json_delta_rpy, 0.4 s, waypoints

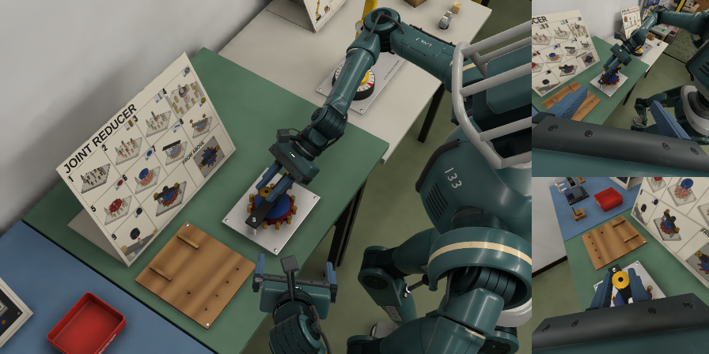R 474 -6 127, 50 58 -64, 76 -65 1, 28. L 368 266 321, 13 -85 -51, -99 -13 -3, 110. Base. Camera 340 815 1363, 10 -57 -82, -97 -23 4

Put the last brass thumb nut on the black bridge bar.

{"right": {"position": {"x": 16.9, "y": 43.9, "z": -23.0}, "rotation": {"roll": 0.1, "pitch": -0.4, "yaw": 1.6}, "grip": 0.00}, "left": {"position": {"x": -0.1, "y": -0.1, "z": 0.1}}}
